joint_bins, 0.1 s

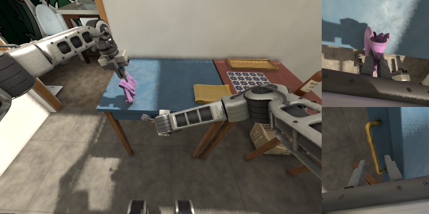R joints 69 12 -114 89 -151 69 16, 468 -18 85, 57 -3 -82, 82 -3 57, 41. L joints 82 26 -80 54 -89 85 27, 588 171 269, 0 -21 -98, -1 -98 21, 9. Torso joints 438. Base. Head 0 50. Camera 117 0 623, 64 0 -77, 0 -100 0

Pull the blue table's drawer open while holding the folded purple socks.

124 125 127 116 126 121 126 95 128 128 128 128 128 128 128 14 128 128 128 128 128 128
